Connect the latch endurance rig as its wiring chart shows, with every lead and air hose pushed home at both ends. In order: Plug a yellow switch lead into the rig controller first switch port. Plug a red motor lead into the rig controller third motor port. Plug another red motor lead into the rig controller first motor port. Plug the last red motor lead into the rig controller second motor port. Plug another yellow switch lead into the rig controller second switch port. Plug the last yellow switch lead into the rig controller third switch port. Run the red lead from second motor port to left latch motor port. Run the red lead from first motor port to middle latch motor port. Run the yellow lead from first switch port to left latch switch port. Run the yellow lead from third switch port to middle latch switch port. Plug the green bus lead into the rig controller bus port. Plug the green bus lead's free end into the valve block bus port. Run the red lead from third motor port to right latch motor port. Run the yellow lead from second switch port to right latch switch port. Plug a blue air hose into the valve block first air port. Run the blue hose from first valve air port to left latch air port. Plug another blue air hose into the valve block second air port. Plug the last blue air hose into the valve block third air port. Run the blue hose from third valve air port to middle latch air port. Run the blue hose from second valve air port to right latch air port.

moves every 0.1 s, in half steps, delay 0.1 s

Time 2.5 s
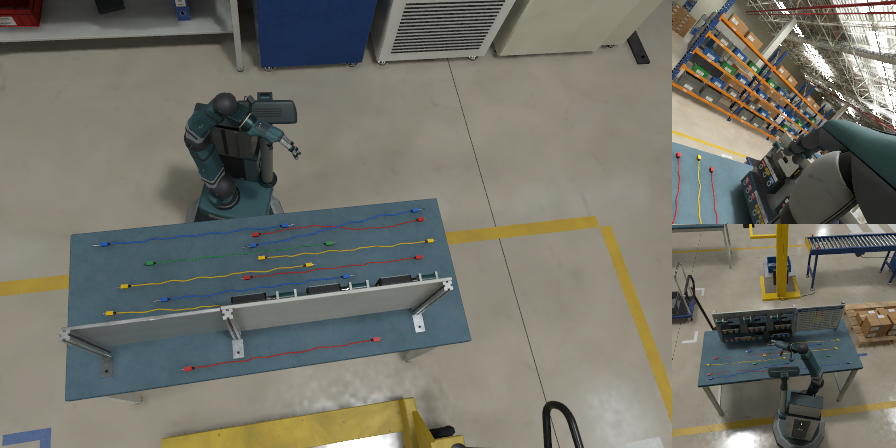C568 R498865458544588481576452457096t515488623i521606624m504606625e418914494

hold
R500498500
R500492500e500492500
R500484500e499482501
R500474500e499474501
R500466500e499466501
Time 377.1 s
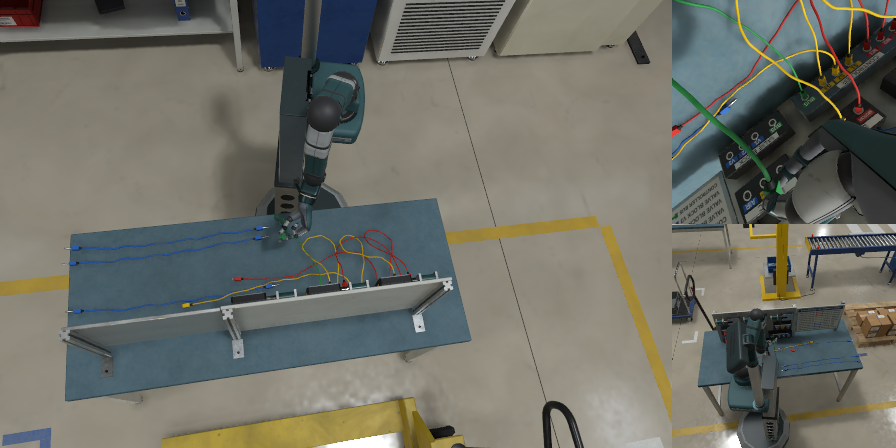C568 R503913402422523441559559445002t515534624i516558625m507545562e525792447

B563498444
B558498448
B551498452
B541499460
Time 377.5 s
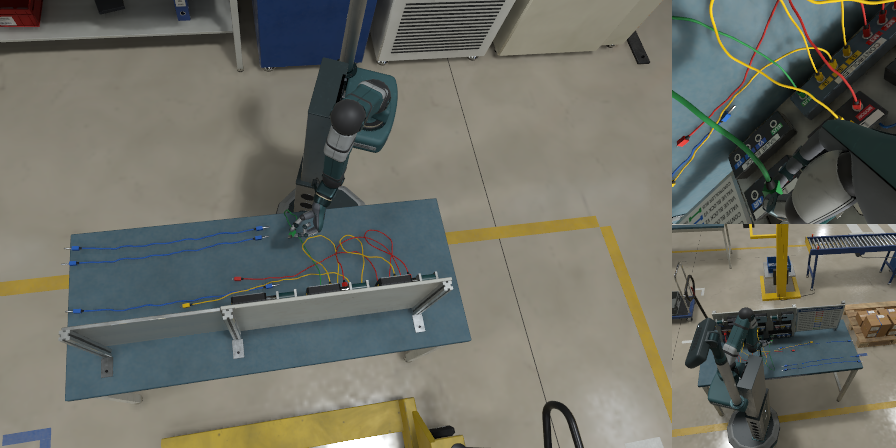C568 R512913405414522455549559436002t515534624i516558625m507545562e542792445

B532499471
R497500500 B521500481
B509500491
R499500501
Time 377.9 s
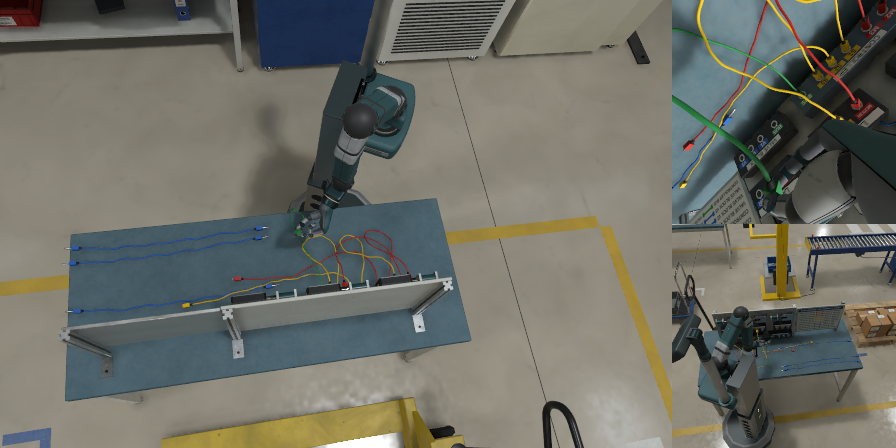C568 R516913405411522461544559432002t515534624i516558625m507545562e550792443

hold
hold
hold
hold
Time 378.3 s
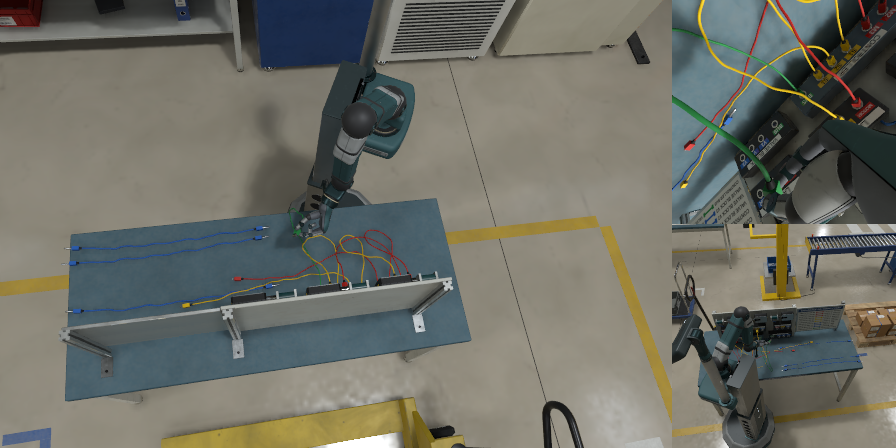C568 R515913405411523461544559432002t515534624i516558625m507545562e550792443

hold
hold
hold
hold
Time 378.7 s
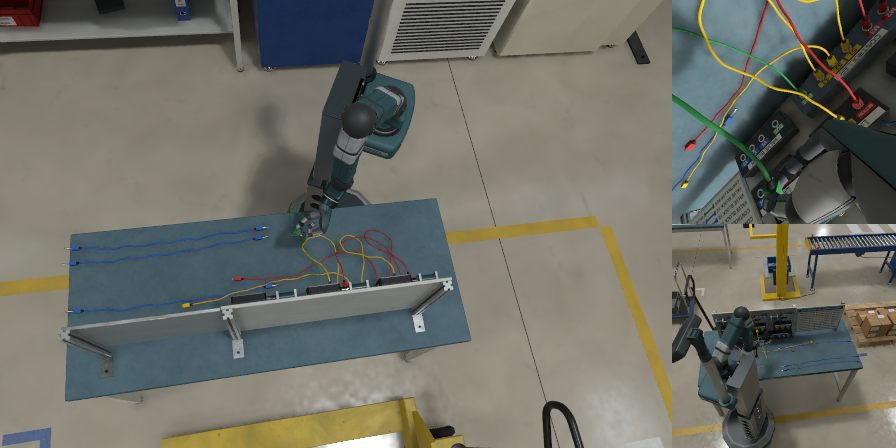C568 R515913406410523462544559432002t515534624i516558625m507545562e550792443

hold
R495528486508490512500
R489558470515480525500
R486576458518474532500
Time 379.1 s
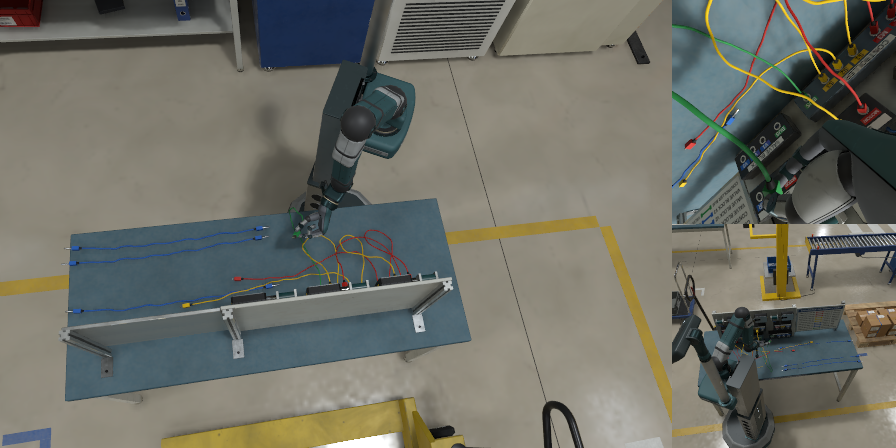C568 R515916404411519458544564437002t515534624i516558625m507545562e549794442

R486580456521472535500t502518493i503481492
R488582457521472535500t503522491i504478490
R488580457521472535500t503525490i505475488
R486580456521472535500t503527488i506472486
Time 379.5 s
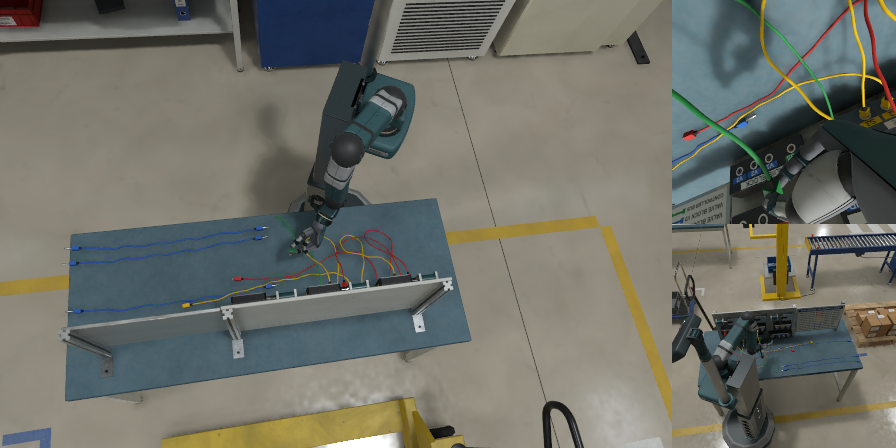C568 R511933394418505443536582455002t516535624i516558625m507545562e544814432

R486582456523472536500t504530486i507469483
R486582456521472535500t504532485i507467482
R488578451520474533500
R494566446515478525500t504533484i507466481
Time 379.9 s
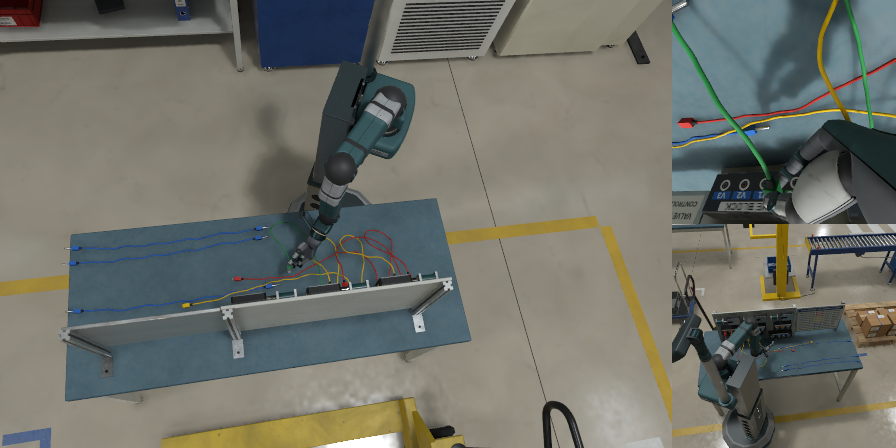C568 R509950384431495428519595475001t516535624i516557625m507545562e542833427

R500554443511484515500
R505538441507488507500
R509528442503490503500
R511524444500492500500
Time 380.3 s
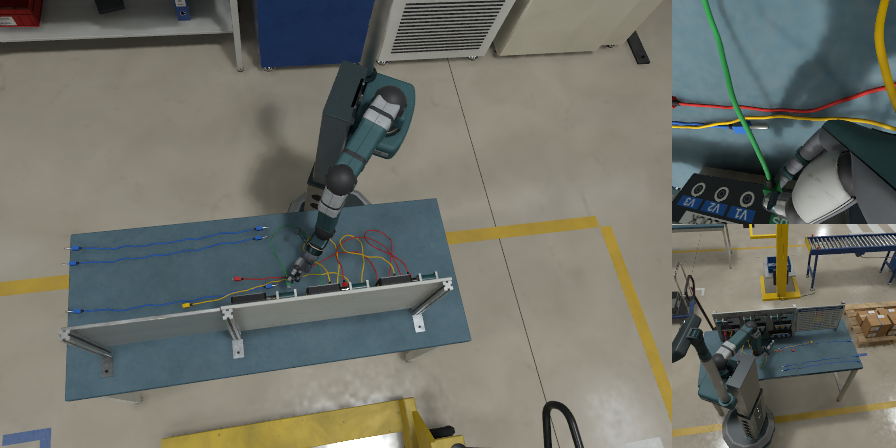C568 R509960371441492420511598483001t516535624i516557625m507545562e544846424

R509522448500494500500
R506514468
R503504489
R503500500501500499500t503530486i506468483
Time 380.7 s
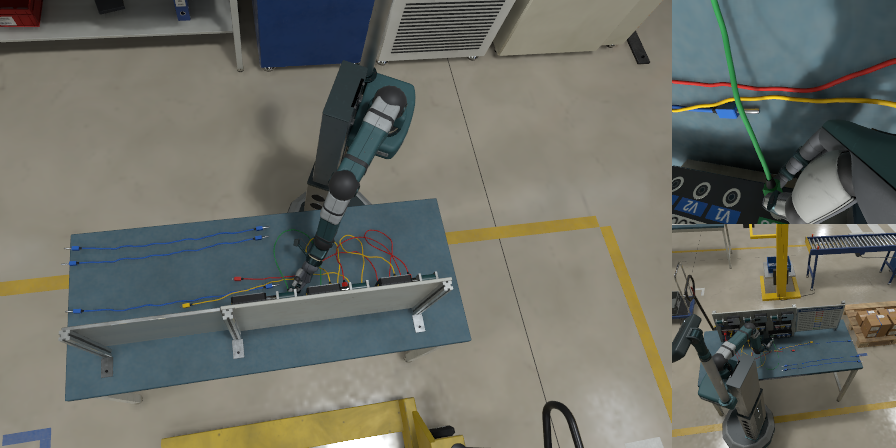C568 R510964363444492418511598483001t516535624i516557625m507545562e547852423

Rt502523491i504475489m500500499
Rt501516495i503482493
Rt501515495i502483493
hold
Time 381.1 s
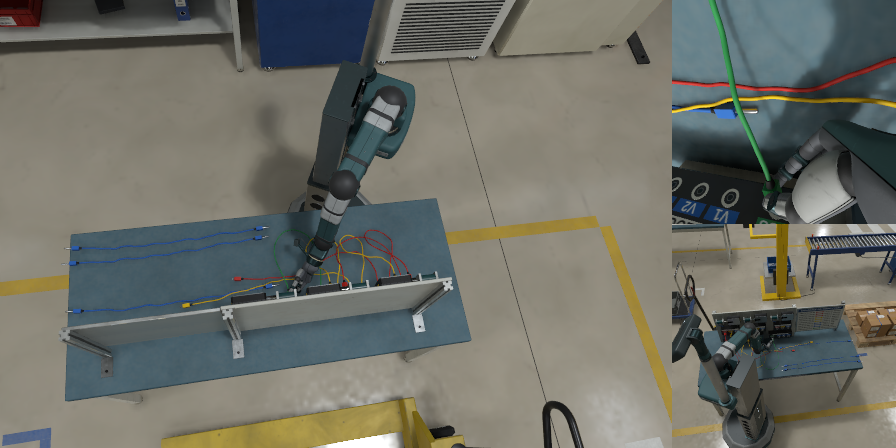C568 R510964363444493418512598484002t515534624i517558626m507545562e547852423

Rt502516495m500500501
hold
R500498497501500501500
R499498487506496503500
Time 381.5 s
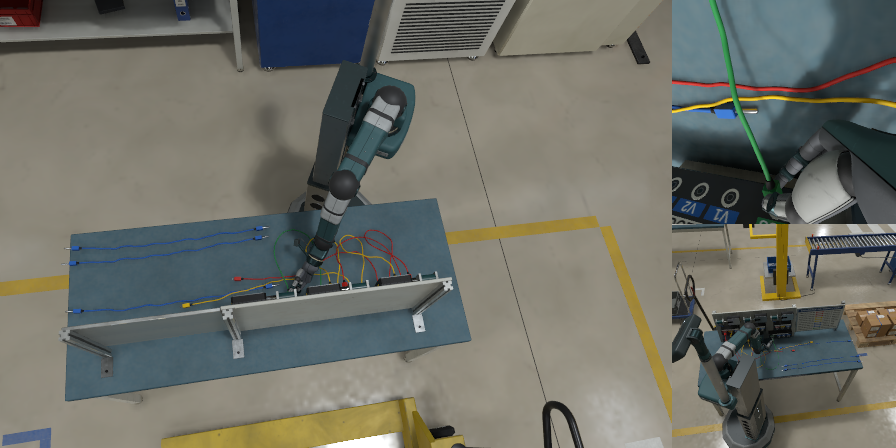C568 R510964363444493418512598484002t515534624i516557625m507545562e547852423

R499498479510494505500
R499500479
R501500483501498501500
Rt501517494
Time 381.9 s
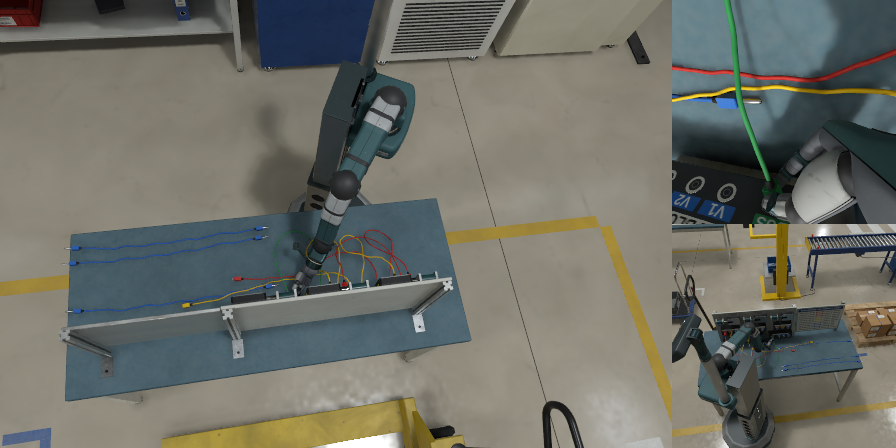C568 R510964359447496416510599488002t516534624i516557625m507545562e547851423

Rt501521492i504480492
R500498494t502525490i505476489
Rt502528488i503473487
Rt502531485i501470483
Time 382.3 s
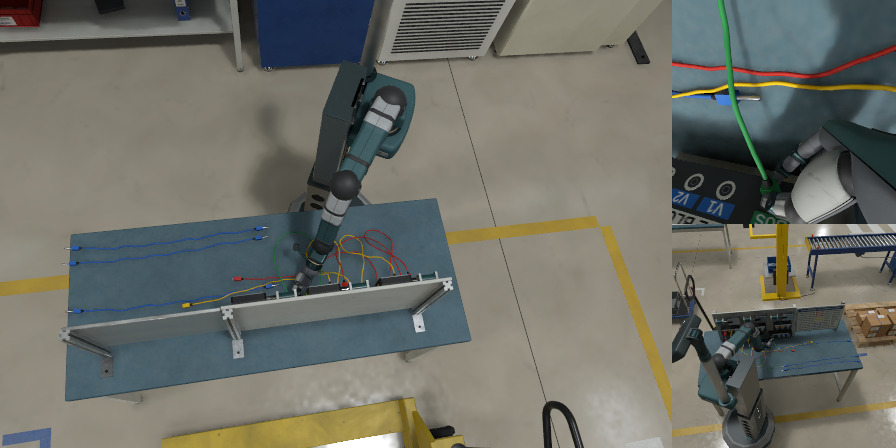C568 R511964358447495415510599488002t517534624i519557626m507545563e548851423

Rt503533484i505468482
Rt504534483i506467481
hold
hold
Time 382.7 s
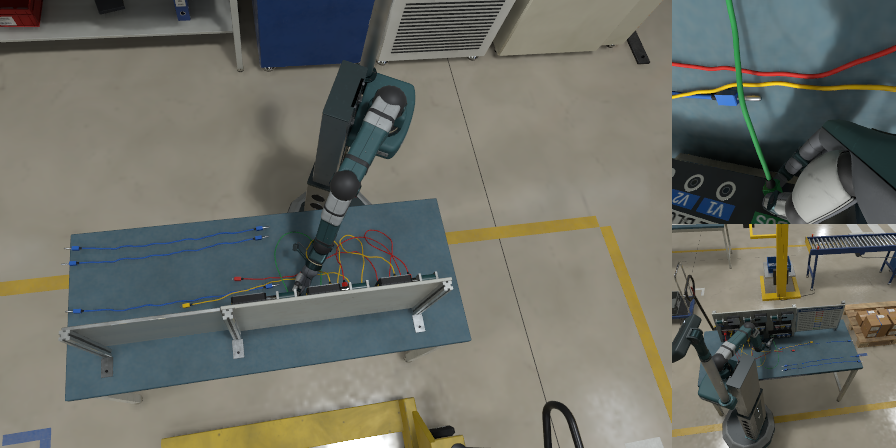C568 R511964358447495415510599488001t515535624i517557625m507545563e548851423

R503496494507498499500
R509492489514496498500
R509492481511496498500
R505494473
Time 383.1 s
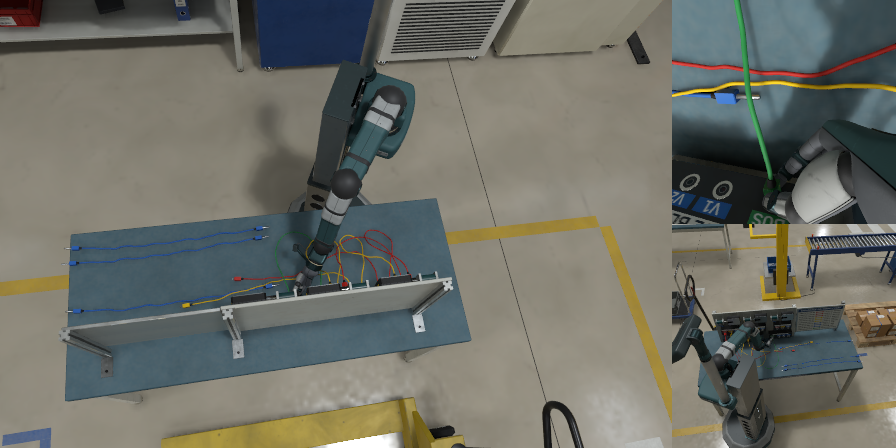C568 R512964358448501414512599495001t516535624i517557625m507545563e548849422

R503494473500498500500
hold
hold
hold
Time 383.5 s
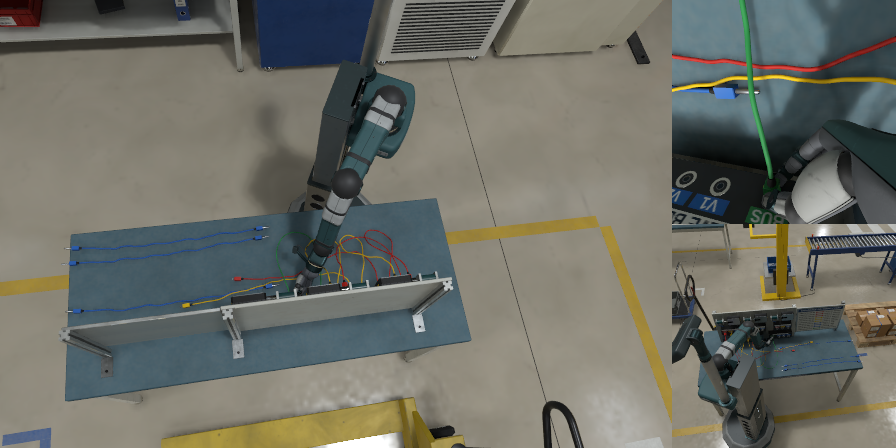C568 R512964356449503414512599496001t517535624i517557625m507545563e549848422

R502496485
R500498492
R500498497500500500500t502525489i504473487
R500498500t501509497i501490497
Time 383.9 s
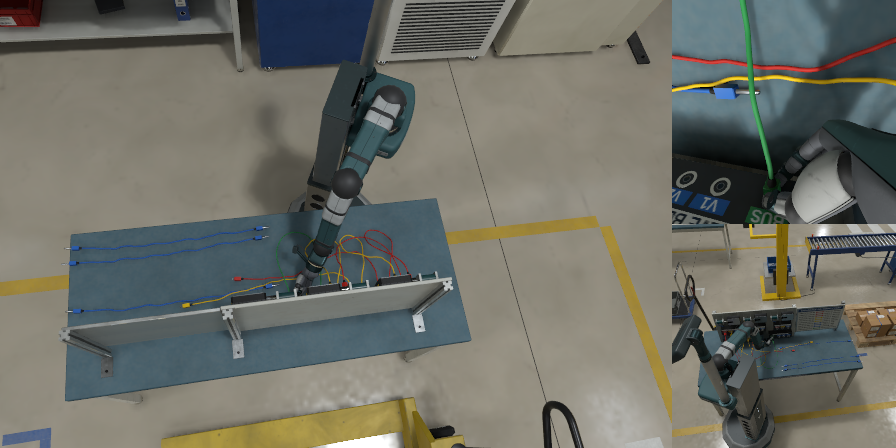C568 R512964356449503414512599496001t516535624i517557625m507545563e549848422

Rt500499500i500501500
Rt500497500i500503500
Rt501496500i500504500
Rt500493500i499507499m500499505
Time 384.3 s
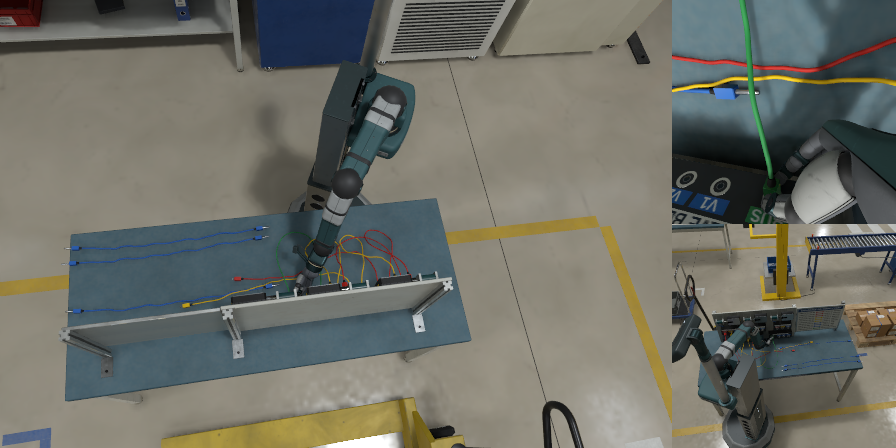C568 R512963356449503414512599496005t516533624i517560626m507545563e549848422

Rt499495500m500499504
R500500500t499498501i499503500m500500506
Rt499500500m499500506
Rm499501504
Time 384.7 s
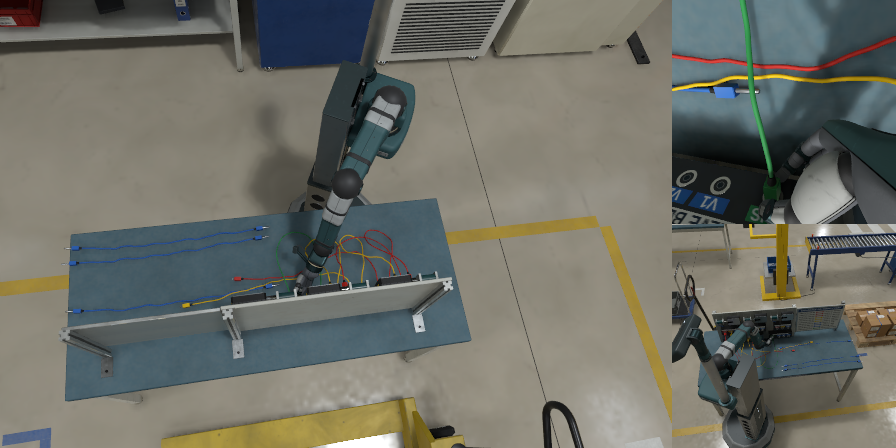C568 R512963356449503414512599496013t516527624i516566625m507544568e549848422

Rm500500502
Ri499500500m500500502
hold
Rm500500502
hold
R505500514m500499501
R517498539m500499501
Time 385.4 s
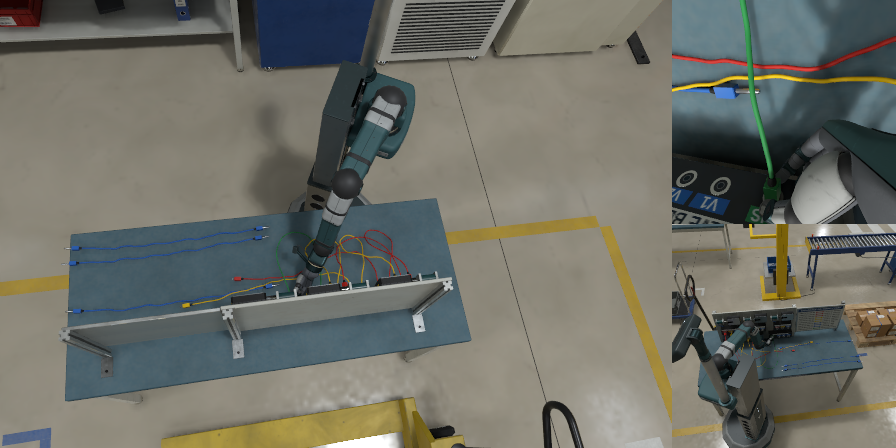C568 R512963356449503414512599496012t515528624i515566626m506544573e549848422

R527480554496504496500i500499500
R532452552492508488500
R528426539491514481500t500502500i501496499
R523406522488518475500t500501501i500499500
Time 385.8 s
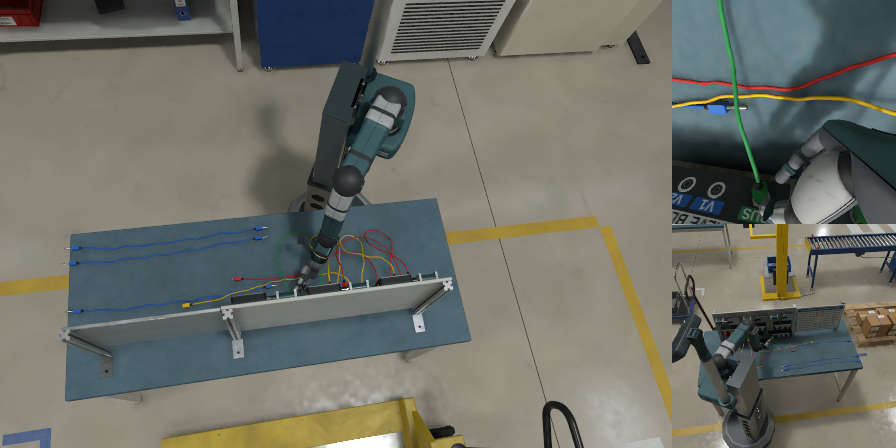C568 R517959366446503416516599493012t515528624i515566626m506543574e549841422

R521394514486520473500t500501500i500497499
R521392514484522471500t500505499i500494499m500500498
R528394518483522470500t500501500i499500500m500501500
R538400527484520468500m500500501
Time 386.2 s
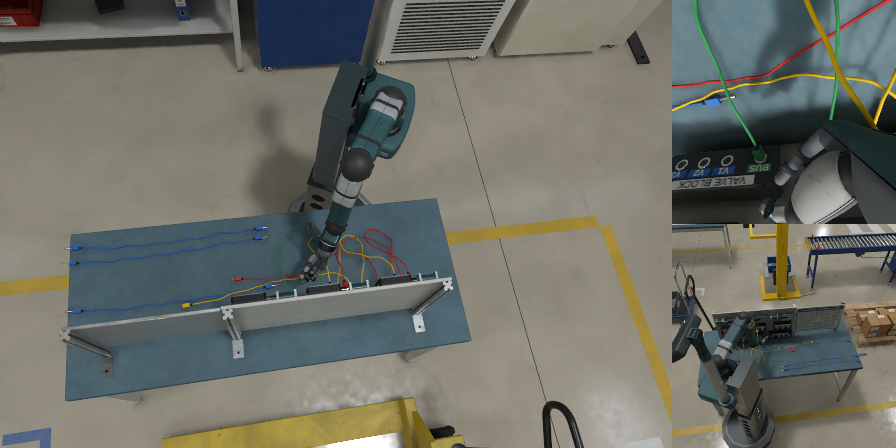C568 R521938370436507424533593481008t516530624i515562625m506543574e553819425

R547418533486518470500i500504501
R551444538487514474500
R538470530492508483500
R519488515496504493500
